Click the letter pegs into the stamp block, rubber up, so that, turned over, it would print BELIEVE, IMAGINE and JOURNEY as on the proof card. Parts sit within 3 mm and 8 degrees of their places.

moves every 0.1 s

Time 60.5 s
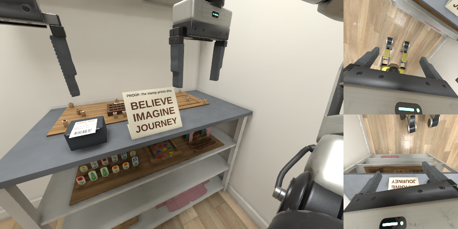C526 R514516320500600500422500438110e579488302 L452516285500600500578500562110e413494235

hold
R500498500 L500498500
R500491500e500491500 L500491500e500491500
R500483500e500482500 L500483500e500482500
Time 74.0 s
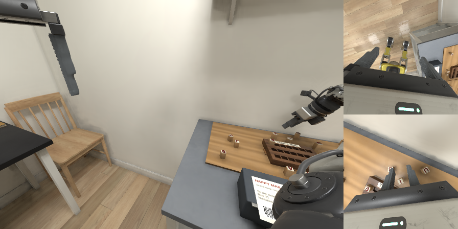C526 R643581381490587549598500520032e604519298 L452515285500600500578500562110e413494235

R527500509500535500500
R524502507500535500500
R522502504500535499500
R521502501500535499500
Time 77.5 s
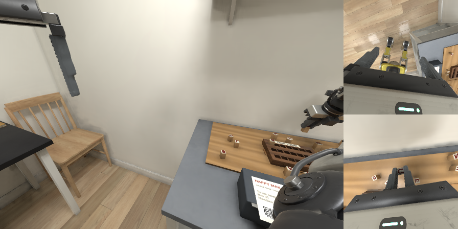C526 R657578374509586549598500481017e604514295 L452515285500600500578500562110e413494235

R479499473499464500500
R479500473499464500500
R479501473500464500500
R478501472500464500500
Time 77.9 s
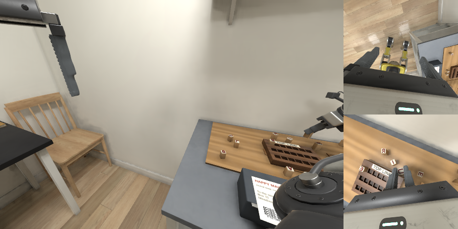C526 R648578362483586548594500533017e609515285 L452515285500600500578500562110e413494235

R474502469499465500500
R469502465499465500500
R464502459500464500500
R462501457500465500500
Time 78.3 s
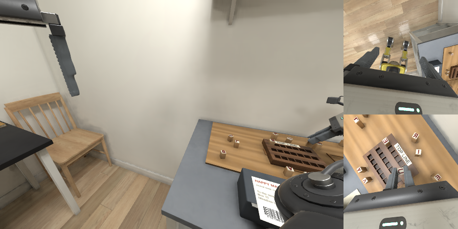C526 R635579347462586533565500576017e610514276 L452515285500600500578500562110e413494235

R466500462499471500500
R474500472499478500500
R486502485499487500500
R496504495
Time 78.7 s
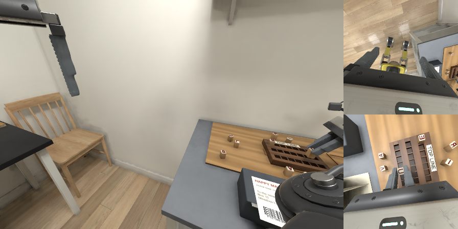C526 R624579335454587519537500593017e610511269 L452515285500600500578500562110e413494235

hold
R500501500
hold
hold
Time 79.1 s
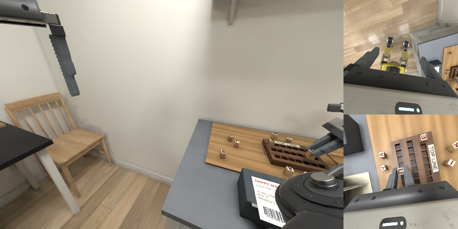C526 R624580335454587518536500593017e610511269 L452515285500600500578500562110e413494235

hold
hold
hold
R501500500
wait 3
R500505500
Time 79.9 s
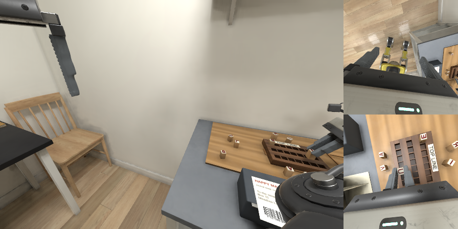C526 R624580335454587518536500593017e610511269 L452515285500600500578500562110e413494235

R500511500
R500513500
R500512499
R499510500
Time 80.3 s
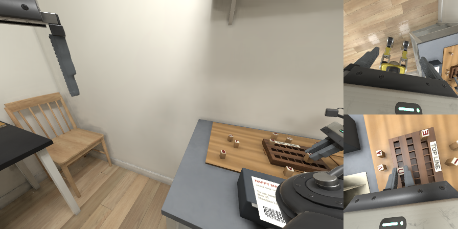C526 R624585335453587518536500593017e611513269 L452515285500600500578500562110e413494235

R500509500
R500509500
R500510500
R500510499
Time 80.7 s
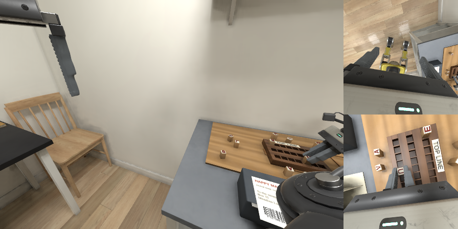C526 R624589335453587518536500593017e612515270 L452515285500600500578500562110e413494235

R500509499
R500507500
hold
hold
R500502500
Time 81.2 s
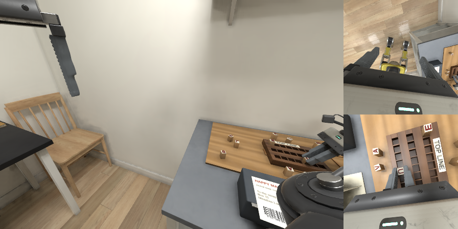C526 R625590335453586519536500593017e612516270 L452515285500600500578500562110e413494235

R500500500500500500515
R500499500500500500511
hold
hold
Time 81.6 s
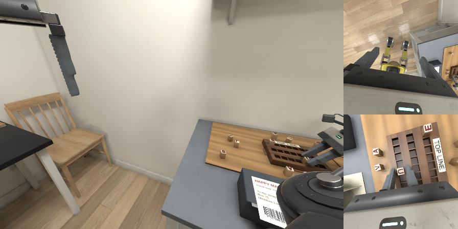C526 R624589335453586518536500593028e612515270 L452515285500600500578500562110e413494235

R500498500
R500487500
R501477501500499499504
R504481509499494495500
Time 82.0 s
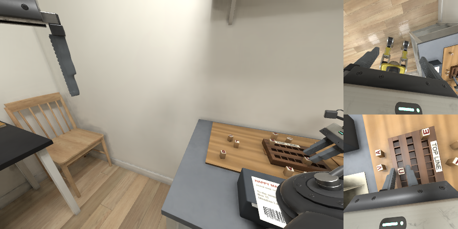C526 R624584335454587518536500593032e611513269 L452515285500600500578500562110e413494235

R509492519497487490500
R513498530496480484500
R517498537496475480500
R518500540498473477500
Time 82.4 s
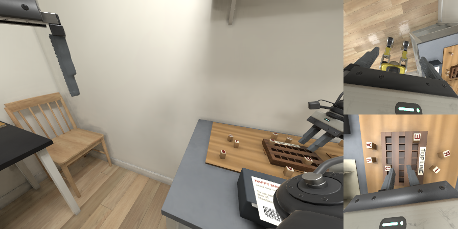C526 R630581346471596503509499600032e608514285 L452515285500600500578500562110e413494235

R518502540500473477500
R519503540503472477500
R518504540505473478500
R515505534506477481500
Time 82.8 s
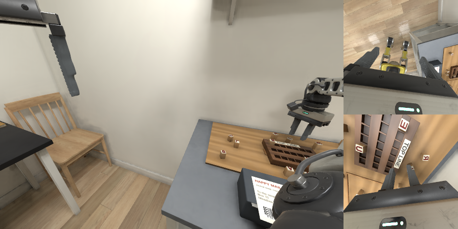C526 R638583363503600501469500595032e603518300 L452515285500600500578500562110e413494235

R512504525506483486500
R507504514505490492500
R502505505
R500503501
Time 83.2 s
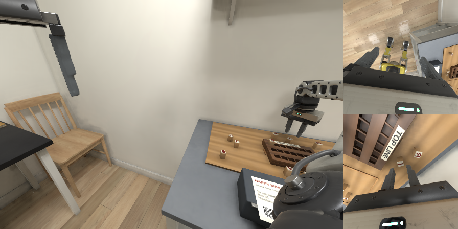C526 R641585370516598508454500589032e602519301 L452515285500600500578500562110e413494235

hold
hold
R500508500
R500516500
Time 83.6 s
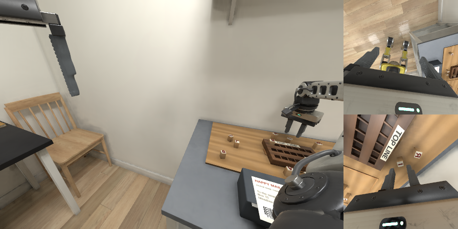C526 R641586370516598508454500589032e603519301 L452515285500600500578500562110e413494235

R499521501
R500519500500499500500
R500512500
R500506500500500500477
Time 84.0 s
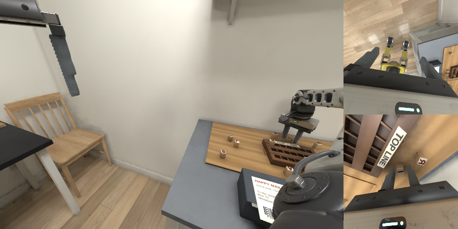C526 R641594370515598508453500588032e603522302 L452515285500600500578500562110e412494235

hold
hold
hold
R500496500
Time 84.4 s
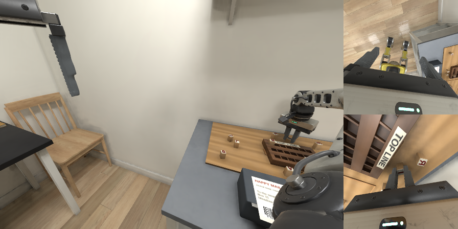C526 R641594370515598508454500589017e603522302 L452515285500600500578500562110e413494235

R500481500
R499466498500501500500
R493466492500508500500
R485477484500517500500
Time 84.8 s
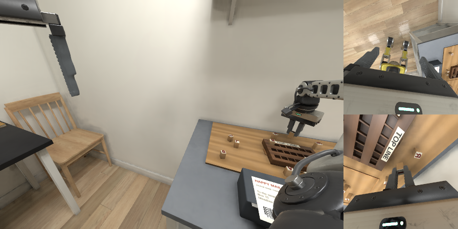C526 R640583369516598508458500591017e602516300 L452515285500600500578500562110e413494235

R476488476500527501500
R471494469500534501500
R468498466499537501500e487465485
R468500468499536500500
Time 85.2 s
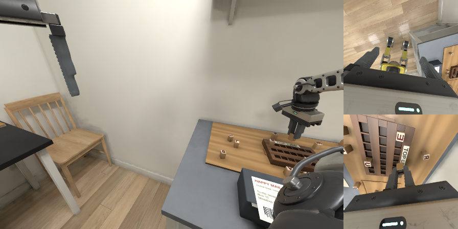C526 R628580357517598500503500600017e599502292 L452515285500600500578500562110e413494235

R474501473499530500500
R481501479500523501500
R489502489500513501500
R496504497
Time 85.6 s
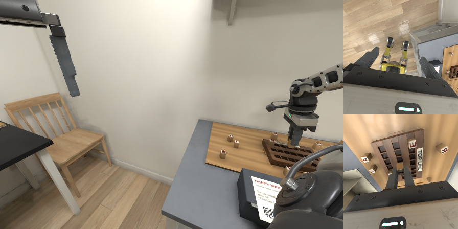C526 R619580348516598494536500593017e595494289 L452515285500600500578500562110e412494235

hold
hold
hold
R500500500
R500501500
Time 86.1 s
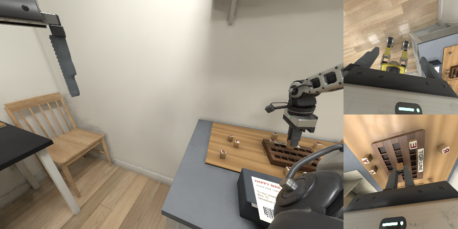C526 R619581348516598493536500593017e595495289 L452516285500600500578500562110e412494235

R500506500
R500511500
R500513500
R500511500
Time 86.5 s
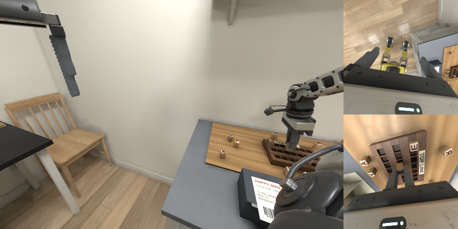C526 R619585348516598493536500593017e595496290 L452515285500600500578500562110e412494235

R500510500
R500509500
R500509500
R500509500
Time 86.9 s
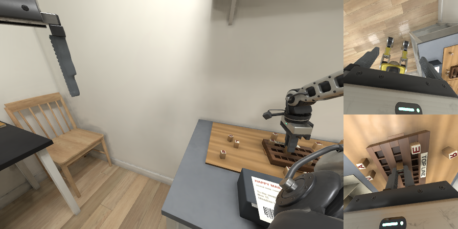C526 R619589348516598493536500593017e596497292 L452515285500600500578500562110e412494235

R500509500
R500509500
R500508500
hold
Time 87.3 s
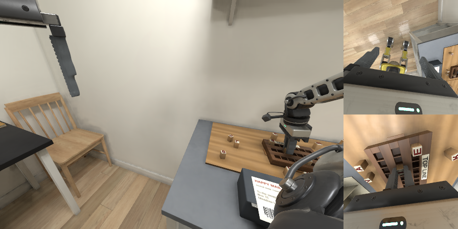C526 R619591348516598494536500593017e596498293 L452516285500600500578500562110e413494235

hold
R500502500
R500500500500500500515
R500499500500500500511
hold
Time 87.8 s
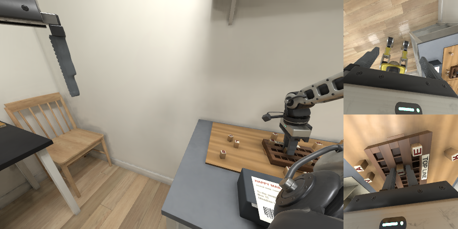C526 R619591348516598493536500593028e596498292 L452515285500600500578500562110e412494235

hold
R500498500
R500487500
R501473502500499500504
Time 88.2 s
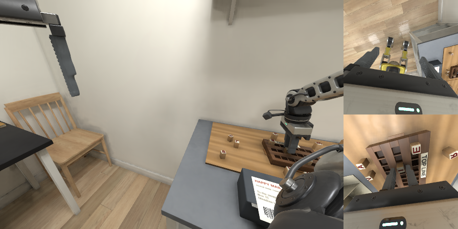C526 R619587348516598493536500593028e596497291 L452515285500600500578500562110e412494235

R504459511500496500500
R508454522500492500500
R512464536500488500500
R515481545500485500500
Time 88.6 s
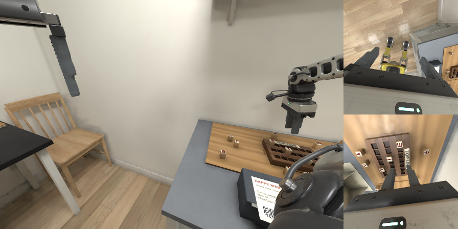C526 R623571360517598496523500597032e595497293 L452515285500600500578500562110e413494235

R517499549500484500500
R517512547500484500500
R514531539500486500500
R511544529500489499500
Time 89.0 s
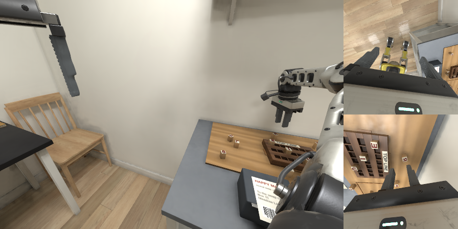C526 R629578377517599499502500600032e595514309 L452515285500600500578500562110e412494235

R507536516
R503518505
hold
hold
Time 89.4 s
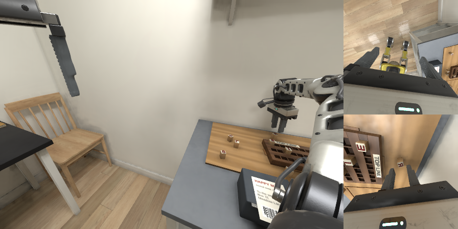C526 R630585380518598500499500600032e594522313 L452515285500600500578500562110e412494235

R500501501
hold
hold
R500509500
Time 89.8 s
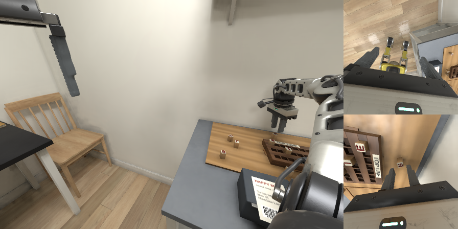C526 R630585380518598500499500600032e594522313 L452515285500600500578500562110e412494235

R500517499
R500521499
R500518500
R500512500
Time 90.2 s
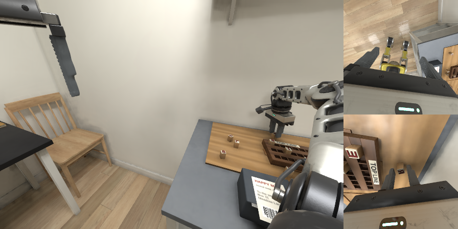C526 R630593380518598500499500600032e595525314 L452515285500600500578500562110e412494235

R501506500
R500502500
hold
hold
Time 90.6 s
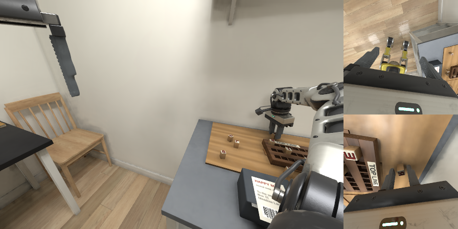C526 R630594380518598500499500600032e595526314 L452515285500600500578500562110e412494235

R500499500500500500477
hold
hold
hold
R500499500
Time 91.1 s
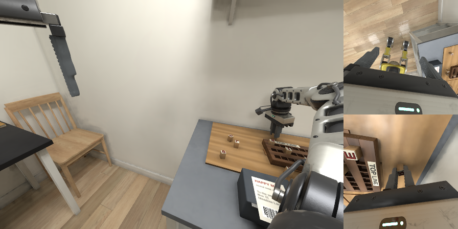C526 R630594380518598500499500600017e595526314 L452515285500600500578500562110e412494235

R500490500
R500479499
R497469490500503500500
R494466479500506500500
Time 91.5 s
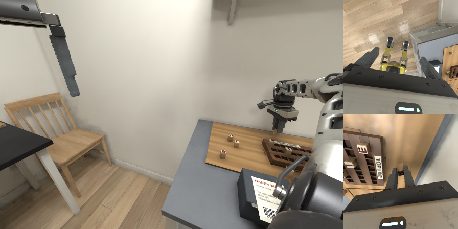C526 R629584377518598500502500600017e595520311 L452516285500600500578500562110e412494235

R492475465500509500500
R490488455500511501500e502456465
R489497450499512501500
R488500449499513501500
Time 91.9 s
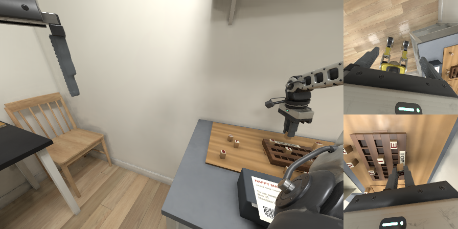C526 R625579358518598497517500598017e596502297 L452515285500600500578500562110e413494235

R487502450499513501500
R488503451500513500500
R489501459500511500500
R492500469499508500500
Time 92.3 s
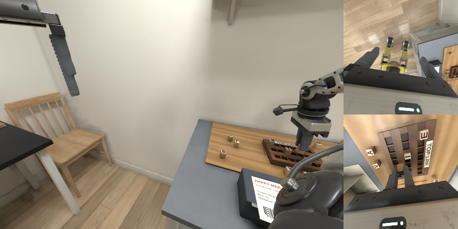C526 R620580339517598495534499594017e593490284 L452515285500600500578500562110e413494235

R496501483499504500500
R498504494
hold
hold
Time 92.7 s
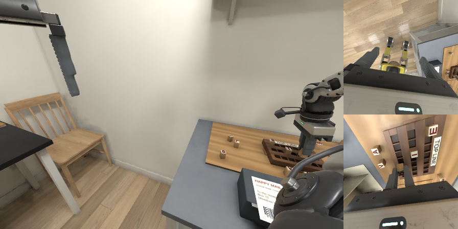C526 R620581336516598493536500593017e592489281 L452515285500600500578500562110e413494235

R501500501
hold
hold
R500505501
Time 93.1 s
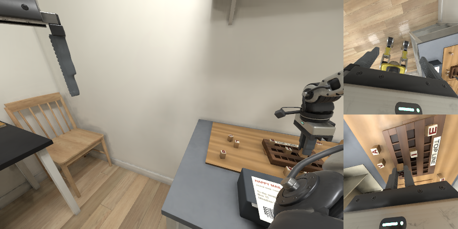C526 R620581336516598494536500593017e592489282 L452515285500600500578500562110e413494235

R500510501
R500513500
R500512500
R500510500
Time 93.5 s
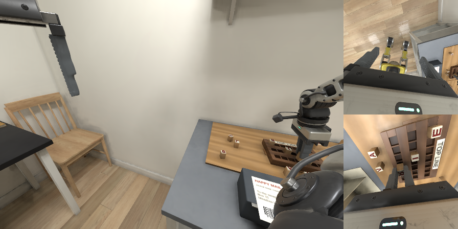C526 R620586337516598494536500593017e593490284 L452515285500600500578500562110e413494235

R500509500
R500509500
R500509500
R500509500
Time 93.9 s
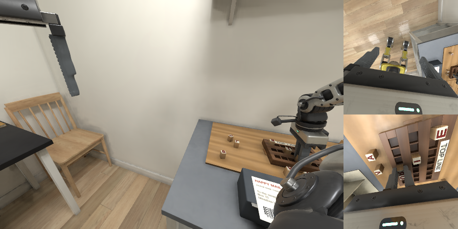C526 R620590337517598494536500593017e594492285 L452515285500600500578500562110e413494235

R500509500
R500508500
hold
hold
R500502500
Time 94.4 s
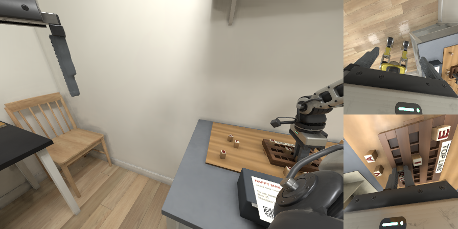C526 R620591337517598494536500593017e595492286 L452515285500600500578500562110e413494235

R500500500500500500515
R500499500500500500511
hold
hold
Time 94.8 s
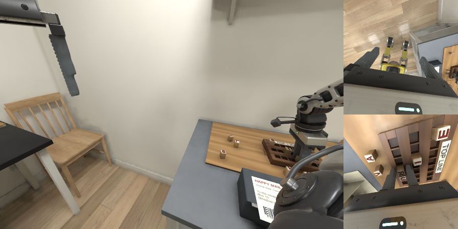C526 R620591336517598494536500593028e594492286 L452515285500600500578500562110e413494235

R500498501
R500487500
R499476501500501500504
R490480508500505501500
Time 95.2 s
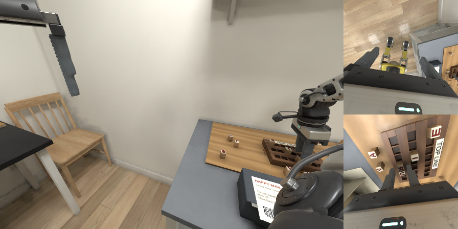C526 R619584337517598494538500593032e593490284 L452515285500600500578500562110e413494235

R480491517501510502500
R469497526501516503500
R461496532502520504500
R457496535503522504500
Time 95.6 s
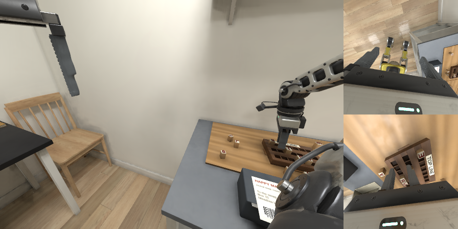C526 R605582349510599493559500581032e590490290 L452515285500600500578500562110e413494235

R456498536503522504500e485503528
R457501536503522504500e483504528
R457503536504522504500
R457504536505522503500
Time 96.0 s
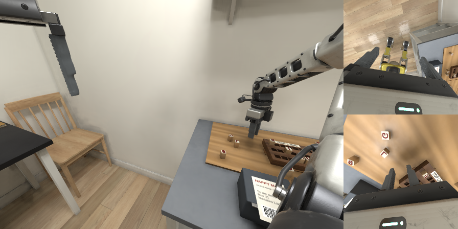C526 R586582364503600495582500557032e583492302 L452515285500600500578500562110e413494235

R458505535505521502500
R465505530504517502500
R474505522503513502500
R486505512502507501500
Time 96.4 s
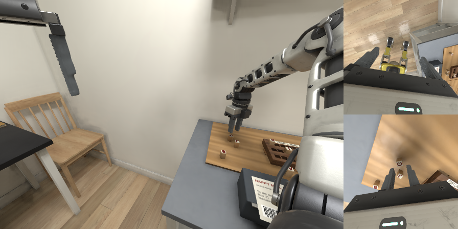C526 R573584375500600499593500536032e576495312 L452515285500600500578500562110e413494235

R495505504
hold
hold
hold
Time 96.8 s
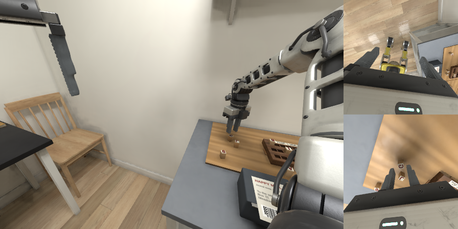C526 R572585376500600500593500536032e575495313 L452515285500600500578500562110e413494235

R501508500
R501516500500499500500
R501520499
R501519499500499500500
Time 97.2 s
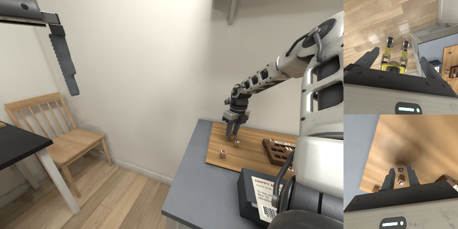C526 R573592376500600500593500537032e576498315 L452515285500600500578500562110e413494235

R500513500
R500506500500500500477
hold
hold
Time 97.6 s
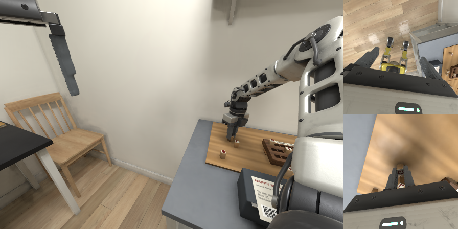C526 R573594376500600500593500537017e576499316 L452515285500600500578500562110e413494235

hold
R500497500
R500482500e496490495
R502467499500499500500
R510466494500495500500
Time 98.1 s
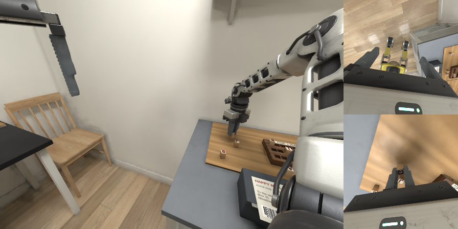C526 R573587376500600500593500538017e575496313 L452515285500600500578500562110e413494235

R522476487500490500500
R534486480499484500500
R543492475499480500500
R546496473500479500500
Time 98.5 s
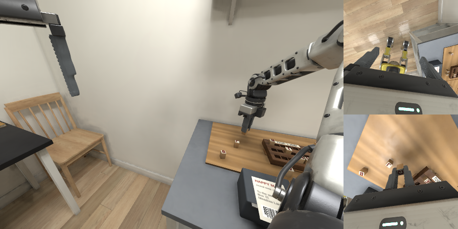C526 R586580368500600500582500557017e584493303 L452515285500600500578500562110e413494235

R547498473500479500500
R547500473499479499500e519503476
R547502473499478499500e517504478
R547502474500478499500
